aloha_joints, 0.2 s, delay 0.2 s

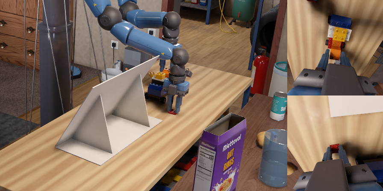R joints -9 30 46 0 -77 97, 589 -134 880, 0 0 -100, -100 -4 0, 25. L joints -26 13 90 0 -103 -64, 472 27 975, 0 0 -100, -100 0 0, 38. Torso joints 842. Base. Camera 1268 -1771 1687, -41 82 -39, 88 47 7
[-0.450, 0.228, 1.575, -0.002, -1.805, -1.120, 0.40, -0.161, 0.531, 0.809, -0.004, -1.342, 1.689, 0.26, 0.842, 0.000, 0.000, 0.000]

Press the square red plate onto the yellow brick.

[-0.438, 0.221, 1.649, -0.002, -1.873, -1.123, 0.57, -0.169, 0.480, 0.985, -0.004, -1.467, 1.696, 0.00, 0.843, 0.000, 0.000, 0.000]
